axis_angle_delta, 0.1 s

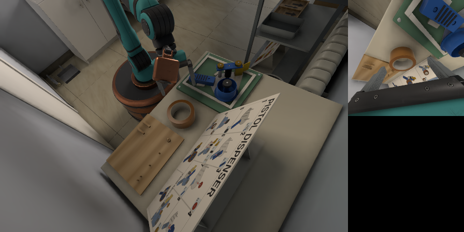R 659 -195 106, 39 -26 -88, 58 81 2, 110. Camera 971 -441 605, -43 25 -87, 75 63 -19

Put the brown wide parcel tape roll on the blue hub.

position: -0.1 -2.7 -2.0; rotation: -0.54 -0.38 0.75 6.0
